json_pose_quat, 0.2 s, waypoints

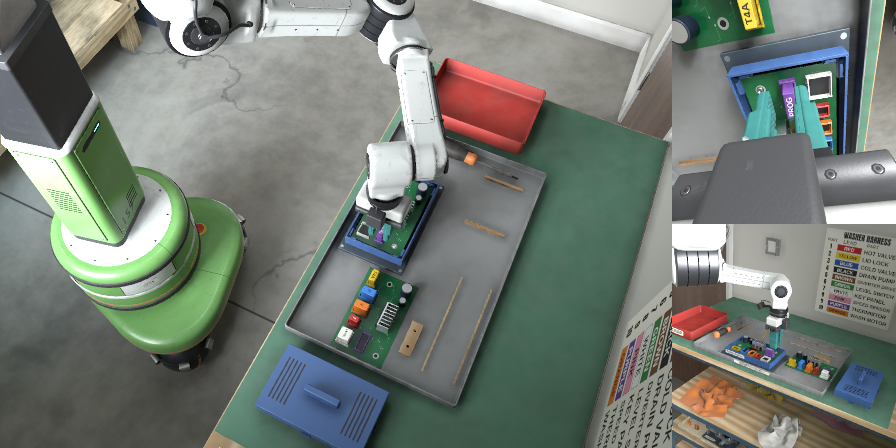R 700 -116 88, 0 0 -100, -98 22 0, 21. Base. Camera 770 -750 1187, -13 49 -86, 97 24 -1
{"arm": {"position": [0.700, -0.116, 0.088], "rotation": [0.000, 0.626, -0.780, 0.001], "gripper": 0.021}, "base": [0.000, 0.000, 0.000]}

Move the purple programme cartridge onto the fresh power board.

{"arm": {"position": [0.702, -0.096, 0.078], "rotation": [0.000, 0.626, -0.780, -0.002]}}
